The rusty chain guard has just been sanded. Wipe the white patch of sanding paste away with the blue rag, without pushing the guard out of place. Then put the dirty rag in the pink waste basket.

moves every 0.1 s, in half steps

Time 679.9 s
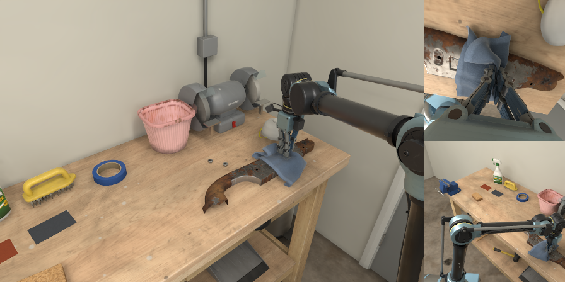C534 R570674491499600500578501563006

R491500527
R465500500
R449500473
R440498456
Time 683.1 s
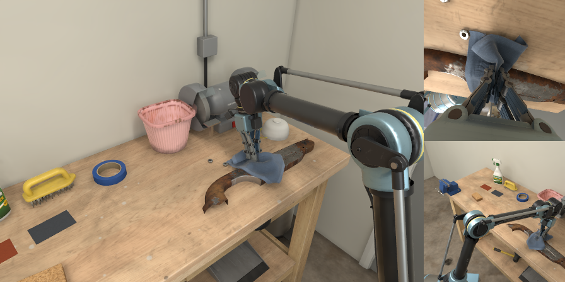C534 R539674484517596480578500563006

hold
hold
hold
R497476500504500504500
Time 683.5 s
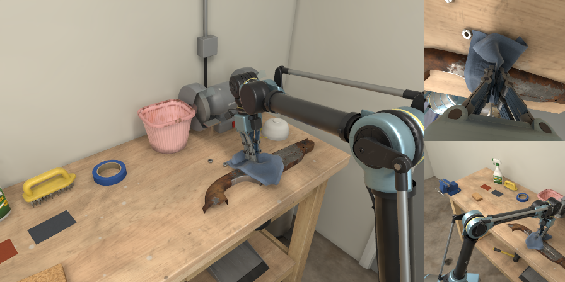C534 R538674483516597480578500562006

R492452500510500507500
R487422502515500511500
R482406505518500513500
R482392505519500515500
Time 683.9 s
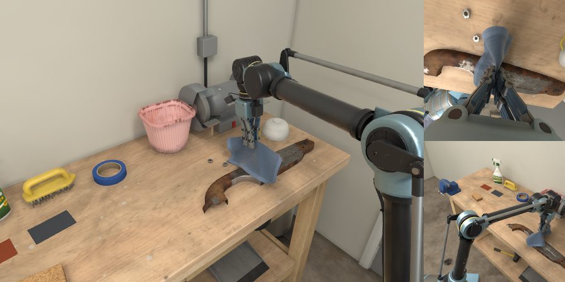C534 R535658484508599490578500562006

R482388505521500516500
R482388505521500516500
R480388507521500516500
R476390508522500517500
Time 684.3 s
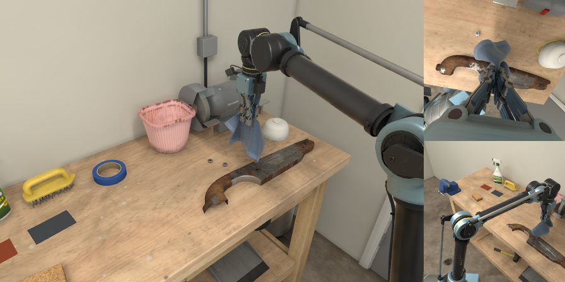C534 R532636486497600503578500562006

R469392510522500517500
R454400518522500517500
R440410527523500519500
R425428534523500519500
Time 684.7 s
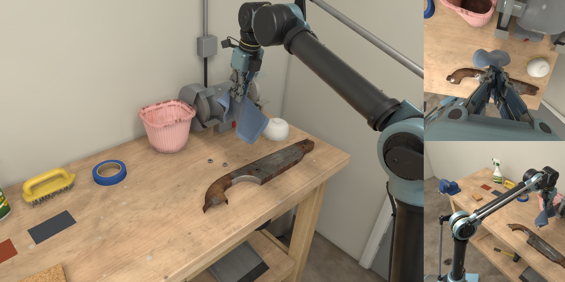C534 R522616491485597518578500562006

R414446541522500517500
R403466547519500515500
R400480547518502513500
R397492550516502512500
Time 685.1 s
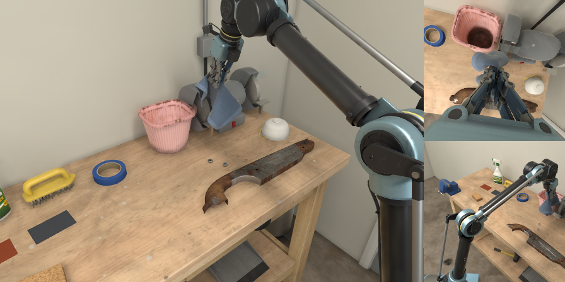C534 R503610500476593530579500562006

R397498550516500512500
R396500551515500511500
R397500550515500511500
R397500550515500511500
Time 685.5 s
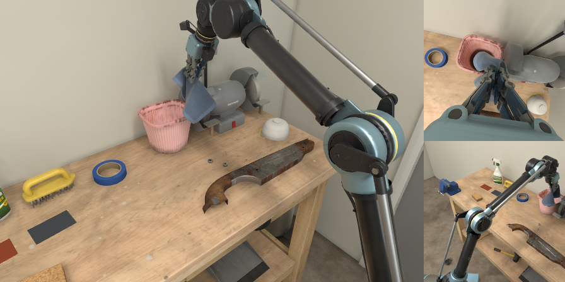C534 R482610511470588538579500562006

R397500550515500511500
R402502548515502511500
R409502544513502512500
R429500533510500509500
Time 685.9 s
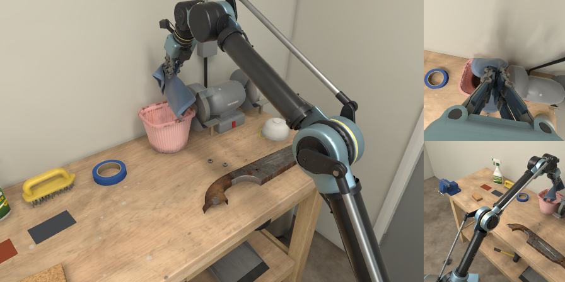C534 R463610520465582546579500561006

R449500524509500505500
R472498510
hold
hold
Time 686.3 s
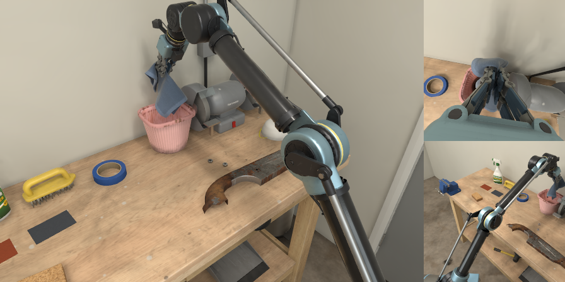C534 R459610522464580548579500561006

hold
hold
hold
hold
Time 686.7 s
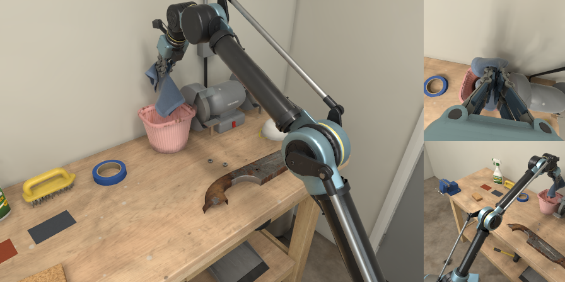C534 R459610522464580548579500561006

hold
hold
hold
hold
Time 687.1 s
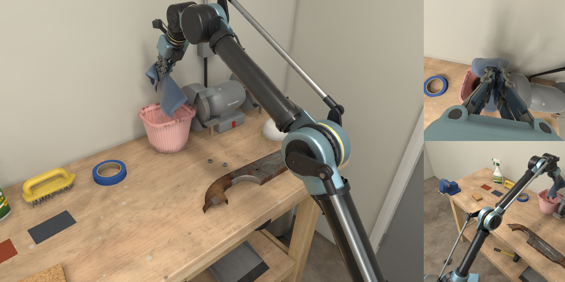C534 R459610522464580548579500561006

hold
hold
hold
hold
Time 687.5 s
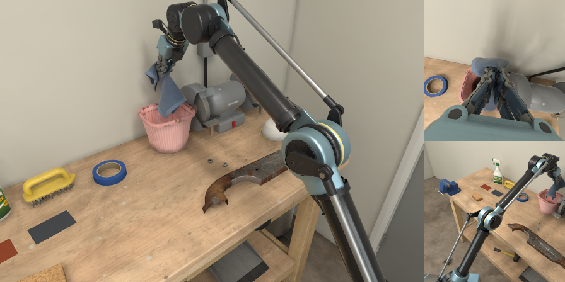C534 R459610522464580548579500561006

hold
hold
hold
hold
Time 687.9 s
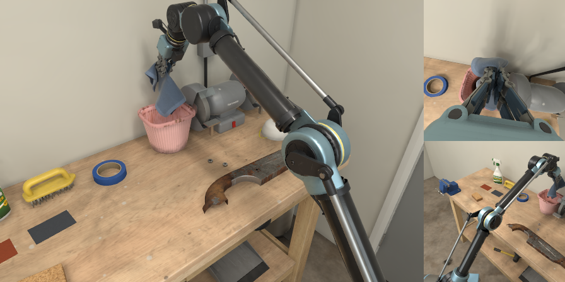C534 R459610522464580548579500561006

hold
hold
hold
hold
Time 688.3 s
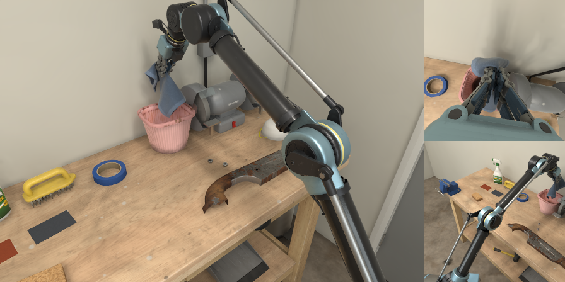C534 R459610522464580548579500561006

hold
hold
hold
hold
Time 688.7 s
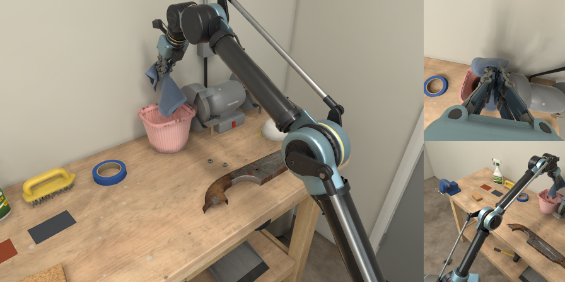C534 R459610522464580548579500561006

hold
hold
hold
hold
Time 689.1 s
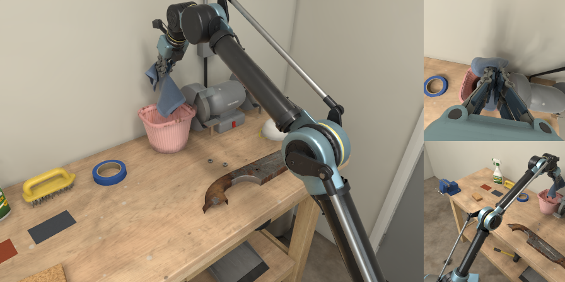C534 R459610522464580548579500561006

hold
hold
hold
hold
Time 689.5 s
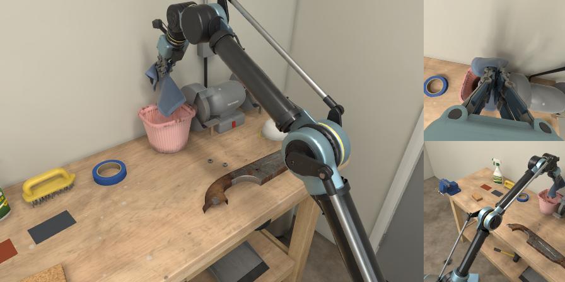C534 R459610522464580548579500561006

hold
hold
hold
hold
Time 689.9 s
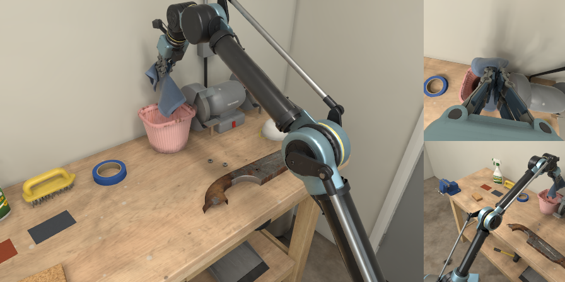C534 R459610522464580548579500561006

hold
hold
hold
hold
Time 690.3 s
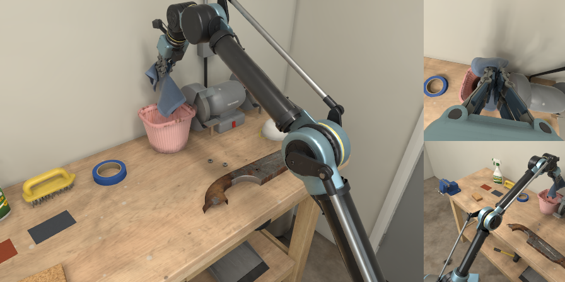C534 R459610522464580548579500561006

hold
hold
hold
hold
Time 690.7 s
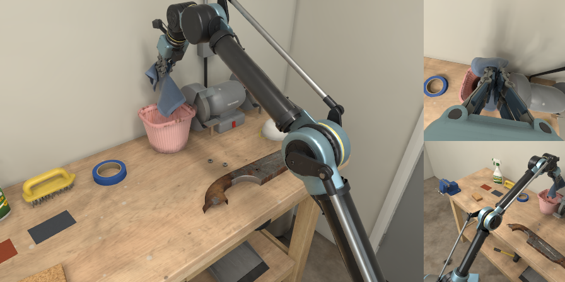C534 R459610522464580548579500561006

hold
hold
hold
hold
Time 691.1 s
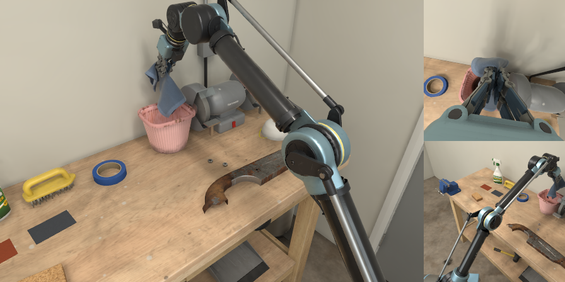C534 R459610522464580548579500561006

hold
R494518495496498499500
R491540492491498495500
R490560488488498489500
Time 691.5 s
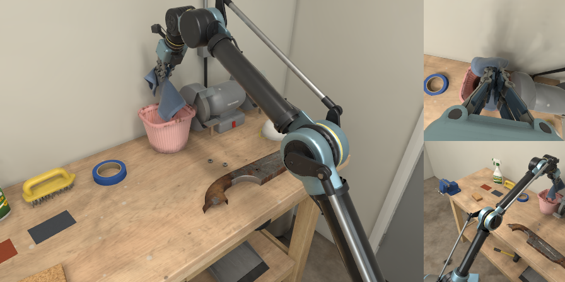C534 R457616522465582545579500561006

R491566483487498488500
R495572485482500487500
R502572486481500485500
R505574486479500484500
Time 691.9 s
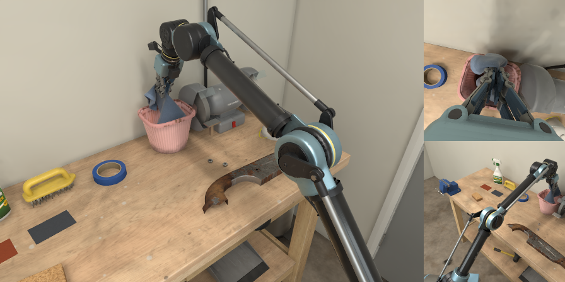C534 R457631519473590534579500562006

R506570484479500484500
R506568487481500485500
R507564490484500488500
R505562491485500489500
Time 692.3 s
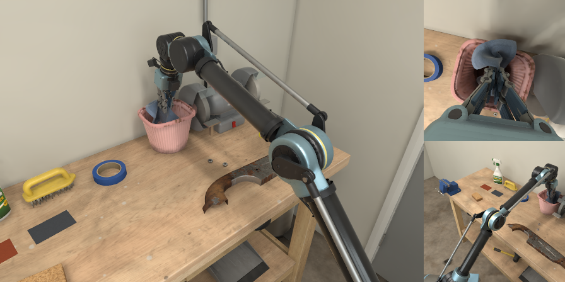C534 R459646517481595523579500562006

R504558493488500489500
R503548494490500491500
R503536494493500493500
R501520496
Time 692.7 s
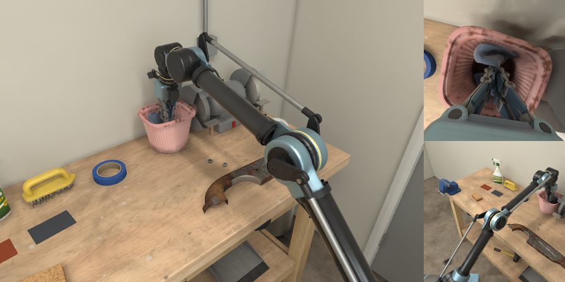C534 R459655517487598517579500562006

hold
hold
R500498497499500499500
R500498497
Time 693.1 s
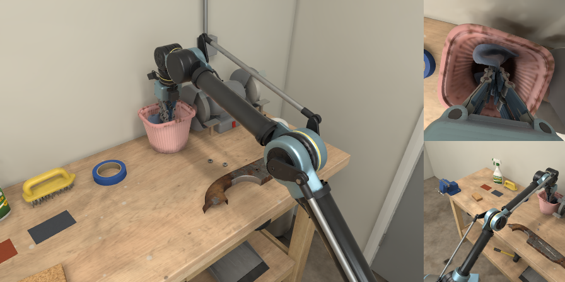C534 R459656516487598516579500562006

hold
R500496497500500500540
R499496499501500501540
R500496497501500501540
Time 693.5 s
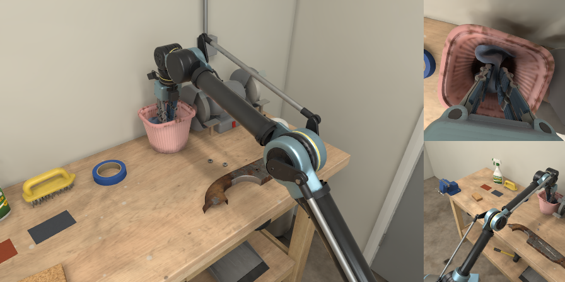C534 R459656516487598517579500562033

R500498497500500500538
hold
hold
hold
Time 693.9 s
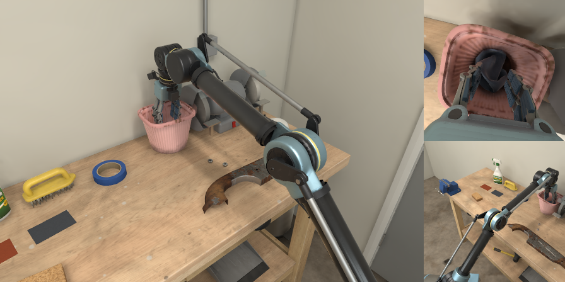C534 R459656516487598516579500562059

hold
R504478493
R508454488
R513428480
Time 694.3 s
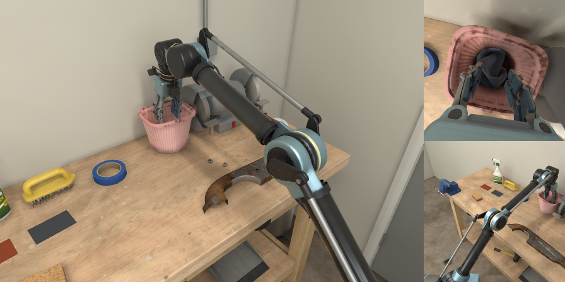C534 R460650515487598516579500562059

R519418474
R529412459
R537416450
R547426437
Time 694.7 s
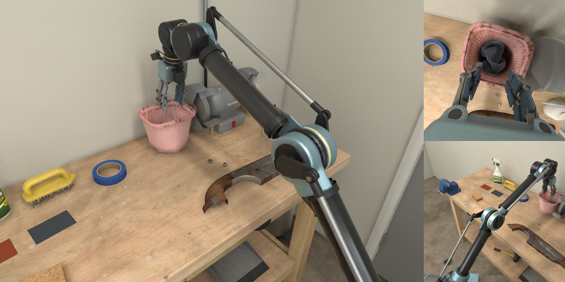C534 R467633507487598516579500562059

R552438431
R552446428
R548452436
R536464449
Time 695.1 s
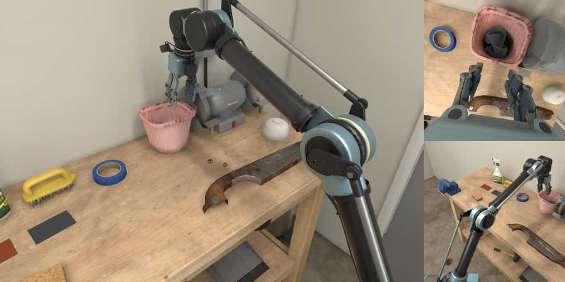C534 R477623494487598517579500562059

R527474465
R512486481
hold
hold
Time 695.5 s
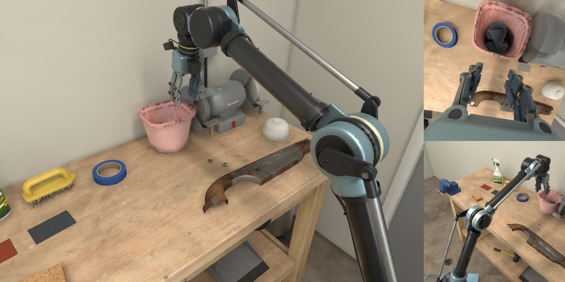C534 R479621491487598517579500562059

hold
hold
hold
hold
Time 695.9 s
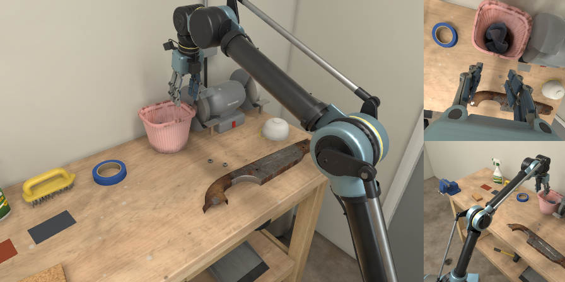C534 R479621491487598516579500562059

hold
hold
hold
hold
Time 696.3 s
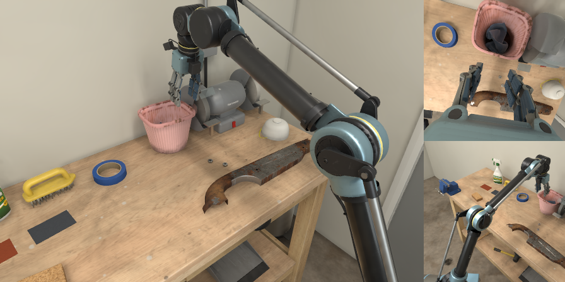C534 R479621491487598516579500562059

hold
hold
hold
hold
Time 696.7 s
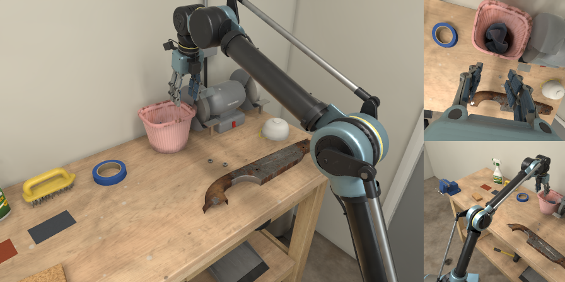C534 R479621491487598516579500562059

done
